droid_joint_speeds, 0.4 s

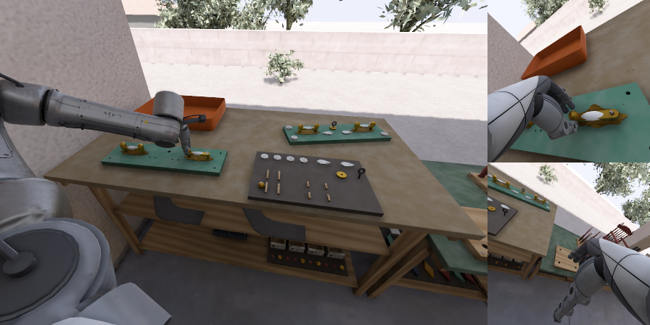R joints 15 136 -14 127 109 -36 36, 501 -451 254, 0 0 -100, 100 0 0, 104, tips 9 -10 133, 25 112 135, 7 113 135, -11 113 131. L joints 82 101 -101 126 51 -67 103, 550 531 64, 0 0 -100, -69 -72 0, 24, tips 15 -30 134, 26 -71 136, 7 -71 135, -11 -43 71. Torso joints 572. Base. Head 29 39. Camera 128 43 483, 68 38 -63, 49 -87 0

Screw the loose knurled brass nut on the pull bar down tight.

[0.01, 0.00, 0.00, 0.00, 0.00, 0.00, 0.00, 0.00, 0.000, 0.000, 0.000, 0.000, 0.000, 0.000, 0.000, 0.000, 0.000, 0.000, 0.000, 0.000, 0.01, -0.10, 0.04, -0.02, 0.10, -0.29, 0.33, 0.76, 0.000, 0.000, 0.000, 0.000, 0.000, 0.000, 0.000, 0.000, 0.000, 0.000, 0.000, 0.000, 0.000, 0.000, 0.000, 0.000, 0.00, 0.00]
